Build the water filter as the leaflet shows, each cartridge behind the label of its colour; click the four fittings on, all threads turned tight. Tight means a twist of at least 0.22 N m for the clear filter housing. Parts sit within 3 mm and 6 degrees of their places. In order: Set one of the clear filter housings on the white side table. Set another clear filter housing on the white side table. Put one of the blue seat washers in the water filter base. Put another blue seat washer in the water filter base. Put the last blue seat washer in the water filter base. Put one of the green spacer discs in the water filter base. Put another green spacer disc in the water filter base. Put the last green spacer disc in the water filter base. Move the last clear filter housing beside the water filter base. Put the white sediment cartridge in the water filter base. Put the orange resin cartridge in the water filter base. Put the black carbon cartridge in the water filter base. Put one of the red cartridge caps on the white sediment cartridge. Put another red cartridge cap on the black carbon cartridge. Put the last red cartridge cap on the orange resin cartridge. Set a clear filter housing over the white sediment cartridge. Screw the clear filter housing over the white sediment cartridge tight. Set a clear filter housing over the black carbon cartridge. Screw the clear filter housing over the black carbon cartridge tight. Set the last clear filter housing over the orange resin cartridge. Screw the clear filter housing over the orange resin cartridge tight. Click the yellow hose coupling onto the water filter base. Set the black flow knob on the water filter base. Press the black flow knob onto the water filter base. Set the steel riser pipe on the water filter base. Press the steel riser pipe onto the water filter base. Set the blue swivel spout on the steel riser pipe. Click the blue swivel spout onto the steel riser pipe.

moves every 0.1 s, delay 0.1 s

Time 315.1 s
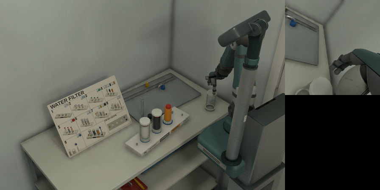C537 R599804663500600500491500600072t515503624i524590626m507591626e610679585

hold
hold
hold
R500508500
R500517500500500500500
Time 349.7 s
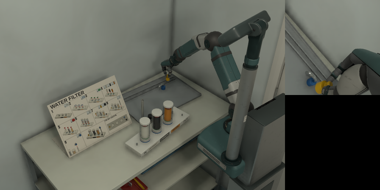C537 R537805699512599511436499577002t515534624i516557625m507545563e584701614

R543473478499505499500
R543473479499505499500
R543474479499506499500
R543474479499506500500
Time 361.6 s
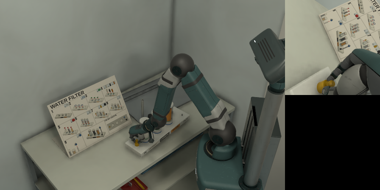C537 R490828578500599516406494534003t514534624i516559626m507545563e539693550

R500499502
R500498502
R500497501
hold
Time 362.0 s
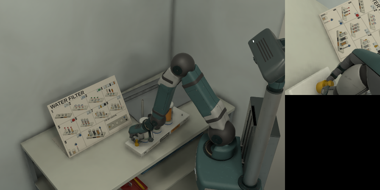C537 R490828578501599516406496534003t516533624i516558626m507545563e540692550

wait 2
Rt500505498i501494498
Rt500501500i500500501
Rt500498500i500502500
Rt500496500i499504499
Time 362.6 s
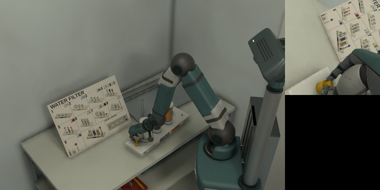C537 R490827578501599516406496534005t516532625i517560627m507544563e541692550

R500499501t500493500i499508499m500500502
Ri499508499m500497504
Rt499498500i499504500m500499507
Rt500501500m500500506
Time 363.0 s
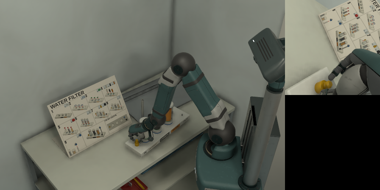C537 R490827578501599516406496534014t516526625i516567626m507543566e541692550

Rm500501506
Rt500501500i500499500m500501505
Rm500500502
Rm499500502
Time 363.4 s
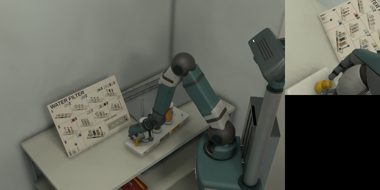C537 R490827578501599516406496534013t515527625i515567626m507543573e541692550

hold
R500497500
R500492500
R501488500
R501486500
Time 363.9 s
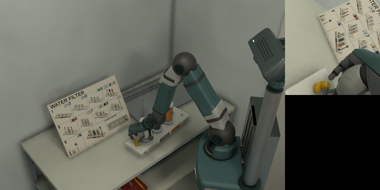C537 R490825578501599516406496534013t515527625i515567626m506543574e542691549

R500489500
hold
R500499500
hold
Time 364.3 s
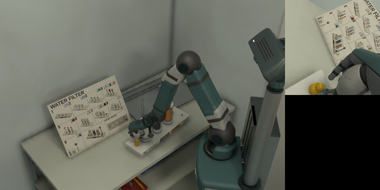C537 R490821578501599516406496534013t515527625i515567626m506543574e546688547

hold
Rt500499500i500502500m500500501
Rt500491502i500511502m500501512
Rt499477502i501524502m499511532
Rt500467499i504532499m498540547
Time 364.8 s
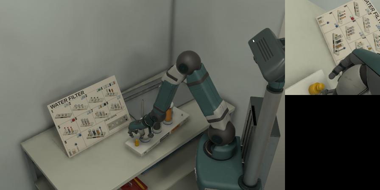C537 R490821578501599516406496534020t515523626i515573627m506543581e546688547

Rt500469496i507527496m498560538
Ri507516496m501546519
Rm502528503
Rm502512500
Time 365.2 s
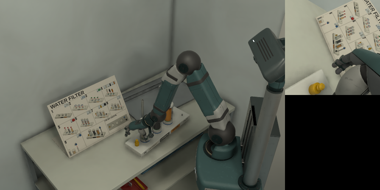C537 R490821578501599516406496534096t515490623i522604624m505598626e546688547

Rt500499500i501501500m501507500
hold
hold
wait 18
R500487500t500517502i500484502m500488500
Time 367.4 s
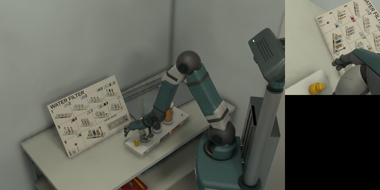C537 R490821578501599516406496534096t515488623i524606624m506606626e546688547

R500473500
R501459501500501500500t500515501i500486501m500489500
R501451504499502500500t500510500i500491500m500489500
R504450514498505499500t500511500i500491500m500489500
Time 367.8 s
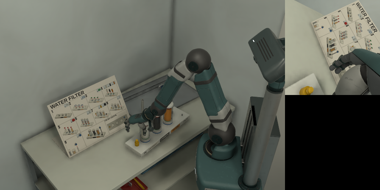C537 R490808578501599516406495535072t515505625i524590626m506594626e554683542

R507455526497509499500t500512500i500491500m500488500
R510469539495513498500t500510500i500490500m500488500
R513482548494516498500t500500499i500500499m500499499
R515493554494518498500t500504499i500498499m500497499
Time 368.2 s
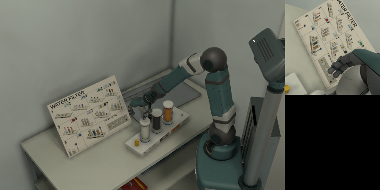C537 R493792590505599509413500549047t515517625i524578626m506579626e568678536

R516498556493518498500t500499500i500498500
R517500557493518498500t500504500i500495500m500495500
R517500558494517498500t501507500i500494500m500494500
R518501558494517499500t500501500i500499500m501500500
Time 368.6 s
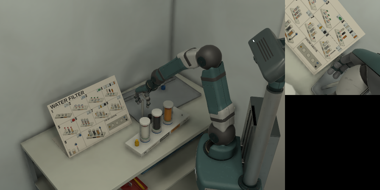C537 R500790612509600497429508570043t515518624i524576625m506577625e565680544

R518504557494516499500t500504500i500497500m500499500
R517515553494515499500t500498500i500501500m500499500
R515528546495512499500t500499500
R511542532497508500500i500501500
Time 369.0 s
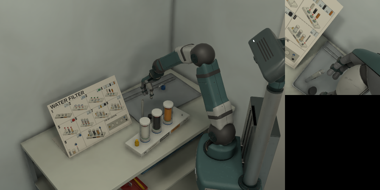C537 R506794634508599486447517583038t515521624i524574625m506575625e561686558

R507551517499504500500
R503555507
R501554502
R501546500
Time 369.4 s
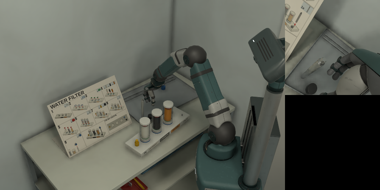C537 R508815641508598483451519585039t515520624i524574625m506574625e555696571

R501535500
R501518500
hold
R500500500
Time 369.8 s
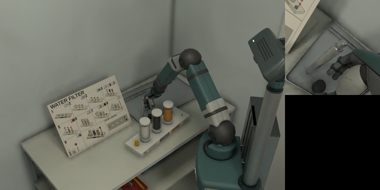C537 R508828641508598483451519585039t515520624i524574625m506574625e551703578

hold
R500501500
R499506499
R499513498
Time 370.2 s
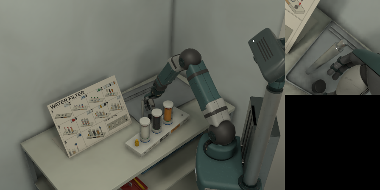C537 R508828641508598483451518585039t515520624i524574625m506574625e551703578

R499516499
R500516500
R500515500
R500514499
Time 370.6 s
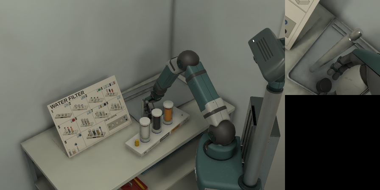C537 R508835641508598483451518585039t515520624i524574625m506574625e550707580

R500508500
hold
hold
Rt500505500i500495500m500496500
hold
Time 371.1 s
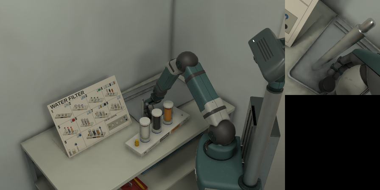C537 R508837641508598483451518585039t515520624i524574625m506574625e549709582

Ri500495500m500496500
Rt500504500i500495500m500496500
Rt500504500i500495500m500496500
Rt500504500i500495500m500496500
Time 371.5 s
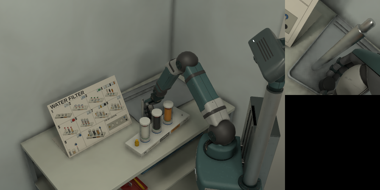C537 R508837641508598483451518585029t515524624i524569625m506569625e549709582

Rt500499500i500499500m500496500
Rm500496501
Rt500504499i500497499m500499500
Rt501513497i499494498m500498498
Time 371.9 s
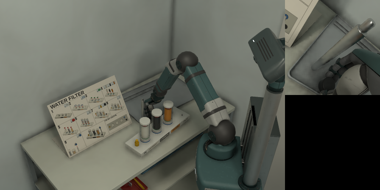C537 R508837641508598483451518585026t515524625i524566626m506565625e549709582

Rt501514497i499493499m500498498
Rt501511498i499495499
Rt501512497i499493498m500495498
Rt501513497i499492498m500494498
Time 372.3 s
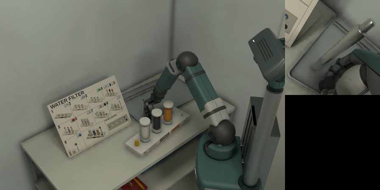C537 R508837641508598483451518585023t515527624i524566626m506566625e549709582

R500501500t502514497
Rt502514496i499492498
Rt502515496
R502495500500501500500t502516496i498491498m500494498
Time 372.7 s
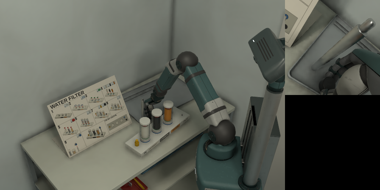C537 R508837641508598483451518585023t515527624i524565626m506565625e549709582

R504487501t502517495i498490497m500493497
R512479505500503500500
R524476510500505500500t502517495
R534478514500507500500t502518495
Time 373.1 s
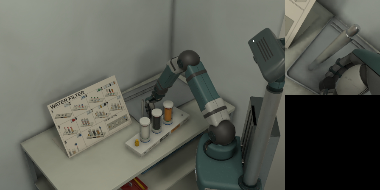C537 R510832641507598483453518586022t515528624i524565626m507565625e551706580

R541483517500509500500
R545487515500509500500m499492498
R547489509500509500500t503519494m499492497
R547488500500508500500
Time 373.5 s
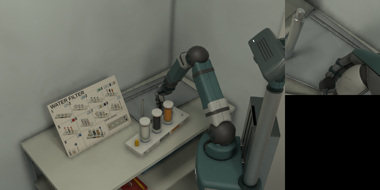C537 R526825647505598483464518591022t515528624i524565626m506565625e560700579

R546489489500508500500i499489497
R544493482500507500500
R541498478500506499500
R532507481500505499500
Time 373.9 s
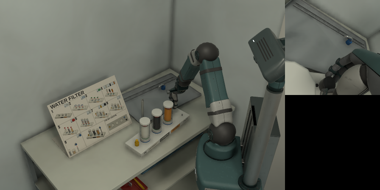C537 R545821644503598483475517595022t516528624i525565626m506565625e569694575

R520515488
R510516495500502500500
hold
R501502500
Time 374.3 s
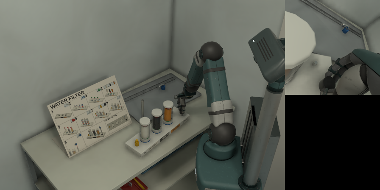C537 R554825638502599483480517597022t516528624i525565626m506565625e573693575

hold
Rt501518495
R501501500501502501500
R501502500503506503500
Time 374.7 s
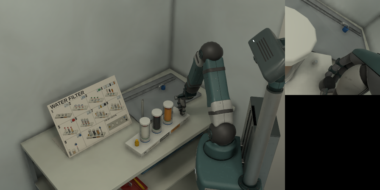C537 R554826638502599483480517597022t516528624i525565626m506565625e573694575

R501503500504507504500
R501504500503506504500
R501506500502503502500
R501507500
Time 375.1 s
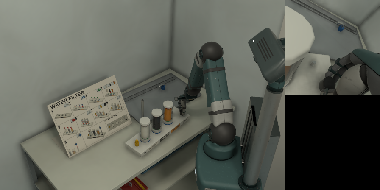C537 R555827638496599487488512599022t515528624i525565626m506565625e573694576

R500506500
hold
R500500500
hold
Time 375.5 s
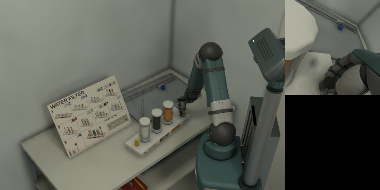C537 R555829638495599488488511599022t515528624i525565626m506565625e573695578

hold
Rt501509498i499494499m500496499
Rt501500500i500499500m500499500
Rt500498500i500502500m500502500
Rt500496500i500504500m500504500
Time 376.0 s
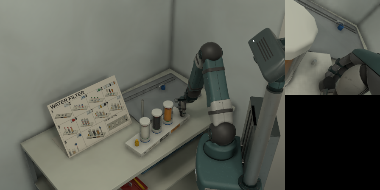C537 R555829638495599488488511599023t515527624i525565626m506566625e573695577

Rt500493500i500510500m500509500
Rt500493500i499509499
Rt500496500i499505499m500505500
hold
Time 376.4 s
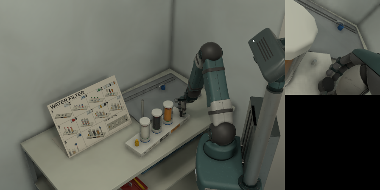C537 R555829638495599488488511599039t515520624i524575626m506574625e573695577

Rm501500500
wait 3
R500490500
R500482500
R500486499
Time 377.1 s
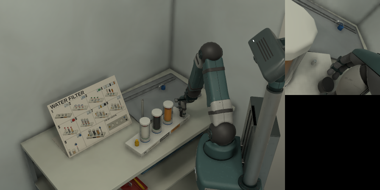C537 R555828638495599488488511599040t515519624i524575625m507575625e573694576

hold
R500500500
hold
hold
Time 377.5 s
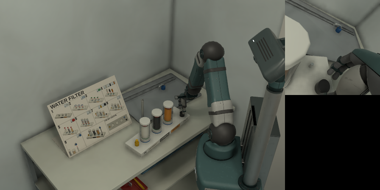C537 R555824638495599488488511599040t515519624i524575625m507575625e573692574

Rt515506501i501511501m500505501
Rt541527493i502534496m500521503
Rt552548477i502556482m499555495
Rt538563460i501553475m498568480
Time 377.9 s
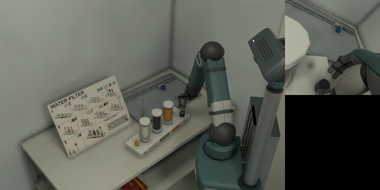C537 R555824638495599488488511599043t531525625i525587626m507581627e573692574

Rt500565454i501535477m498553475
Rt487543468m498526481
Rt489518486i500503497m499505495
Rt498499502i496489510m499491508
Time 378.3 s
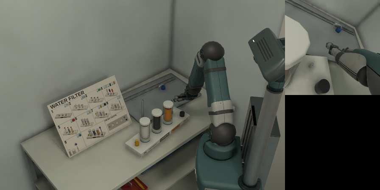C537 R555824638495599488488511599031t563598577i527640600m505649606e573692574

Rt497485510i490460526m499456521
Rt488472513i491428526m500412504
Rt476460507i495421514m502408467
Rt468458496i499447502m503439450
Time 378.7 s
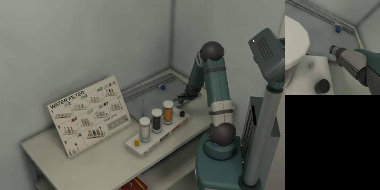C537 R555824638495599488488511599001t555589586i518606624m504604626e573692574

Rt476469494i500479497m502479461
Rt485484494
Rt493492498i500497499
R500500500501500500500t497497499
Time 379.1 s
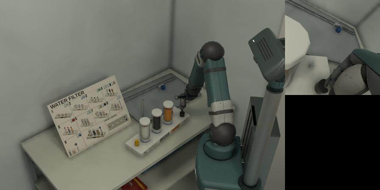C537 R555824638495599488488511599000t525548583i516554626m506544576e573692574

R501501499507500501500t498497499
R502502497513499502500i501497499
R502502496516499503500
R502503496516499502500
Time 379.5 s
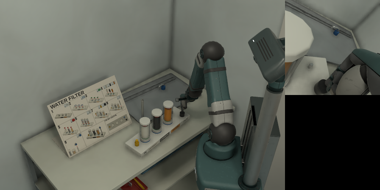C537 R555825638494600498488502599000t522545581i517550625m506543575e574692574

R501505498511499501500i500498500
R501508499506500501500
R500509499i500499500
R500510498
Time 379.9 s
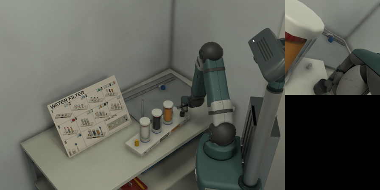C537 R556827638491599514487485598000t521544581i517548624m506543575e573695577

R500512497i500502501
R501516497
R501520497i499501500
R500522497i499502501
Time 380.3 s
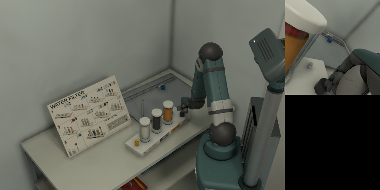C537 R556827638490598517487482598000t521544581i518547624m506543575e573696579

R500523496
Ri500502501
R501523497i499503501
hold
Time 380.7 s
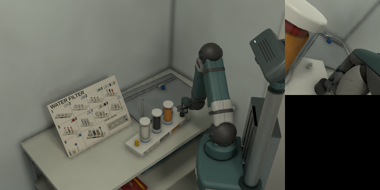C537 R556827637490598518488481597000t521544581i517547624m506543575e572697579

hold
R501526497
R501528497
R498502503500500500500
Ri499504501
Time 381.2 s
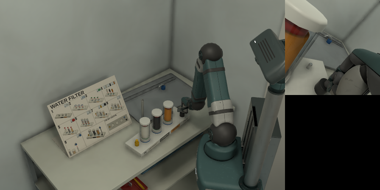C537 R556827637490598518488480597000t521544581i517548625m506543575e572697580

Ri500501500
Ri500501500
Ri500501500
Ri500502501
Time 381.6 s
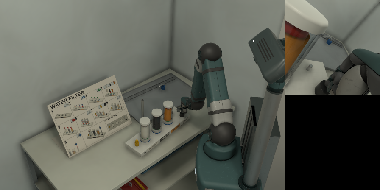C537 R555827638489598519488479597000t521544581i517548625m506543575e572697579

R502500498497500498500
R503496497494499497500i499502501
R503491498495499497500i500499500
R502486499
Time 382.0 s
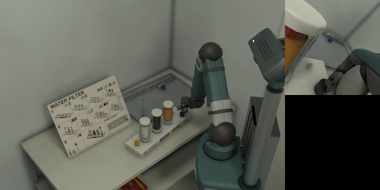C537 R556826638492599514486485598000t521544581i517550625m506543575e573695578

R501489499i500498499
Ri500499500
hold
hold
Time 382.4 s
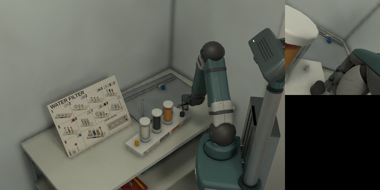C537 R556823637492599513486486598000t521544580i517547624m506543575e574692574

hold
Rt500500505i499506502
Rt498495524i497523504
Rt496474541i498543503
Rt495450537i499549498
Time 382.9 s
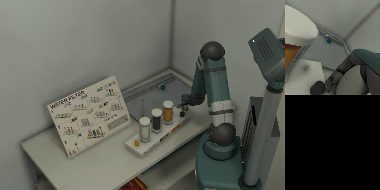C537 R556823637492599513486486598000t521544588i516555626m506543575e574692574

Rt496449520i501537495
Rt498467503
Rt499485498i500507498
hold
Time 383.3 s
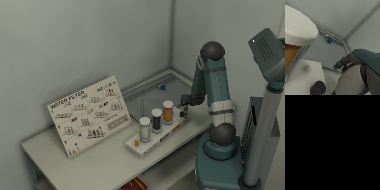C537 R556823637492599513486486598065t516493624i515603624m506543575e574692574

hold
R500488500t500505501i500497501
R499475500t500517502i500488502
R496463500499499500500t500516501
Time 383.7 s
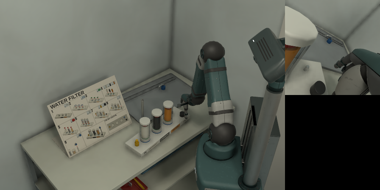C537 R556821638492599514486486598070t515489623i515605624m506543575e574691572

R491456500499498500500t500512500i500486500
R481455501499495499500t500510500i500489500
R471459501498492499500t500513500i500489500
R460468502497490498500t500514500i500488500
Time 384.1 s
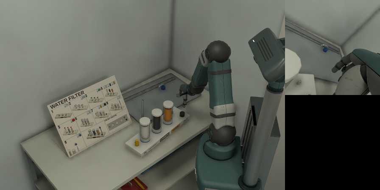C537 R552804638492599512483486598044t515506624i515588625m506543575e576682557

R453477502497488498500t500511500i500489500
R448482502497488498500t500509500i500488500
R447485501497488498500t500500499i500497500m500500499
R447486500497488498500t501507498i501491498m500500497
